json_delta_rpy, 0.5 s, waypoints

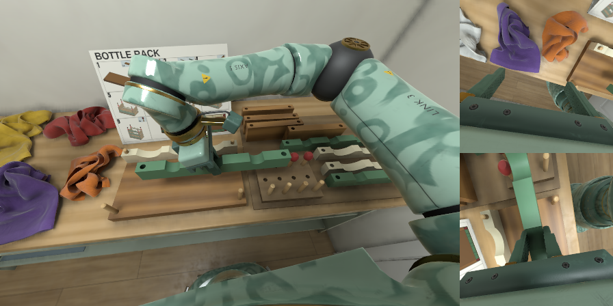R 389 -20 130, -2 -30 -95, -100 9 -1, 26. L 450 458 270, 0 0 -100, 0 -100 0, 110. Base. Camera 182 -14 445, 59 -12 -80, -20 -98 0

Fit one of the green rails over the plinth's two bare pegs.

{"right": {"position": {"x": -42.5, "y": 110.8, "z": -14.3}, "rotation": {"roll": 0.6, "pitch": 0.4, "yaw": 0.5}, "grip": 0.00}, "left": {"position": {"x": -0.1, "y": 0.1, "z": 0.0}, "rotation": {"roll": -0.1, "pitch": 0.0, "yaw": 0.0}}}
